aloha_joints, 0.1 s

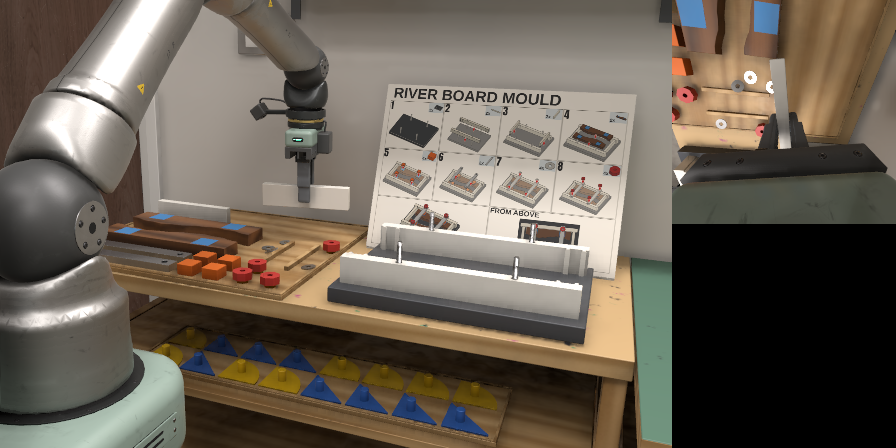R joints -6 44 -8 74 6 62 77, 666 8 96, 1 0 -100, 99 17 0, 14. Torso joints 472. Base. Camera -430 -472 375, 90 35 -27, 36 -93 2
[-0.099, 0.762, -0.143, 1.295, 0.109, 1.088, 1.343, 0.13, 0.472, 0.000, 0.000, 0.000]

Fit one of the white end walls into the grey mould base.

[0.006, 0.703, -0.114, 1.330, 0.086, 1.115, 1.110, 0.00, 0.472, 0.000, 0.000, 0.000]
